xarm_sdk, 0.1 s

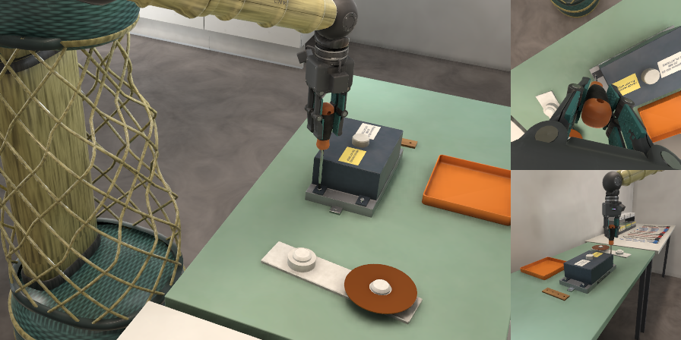R 736 -154 1009, 1 0 -100, 70 72 0, 30. Camera 1088 -1362 1701, -32 78 -54, 92 40 3
arm.set_servo_cartesian([736.2, -154.2, 1009.3, 179.7, 0.2, 135.8])
arm.set_gripper_position(230)

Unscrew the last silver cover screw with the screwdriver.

arm.set_servo_cartesian([736.4, -154.6, 1006.0, 179.7, 0.2, 127.3])
arm.set_gripper_position(161)
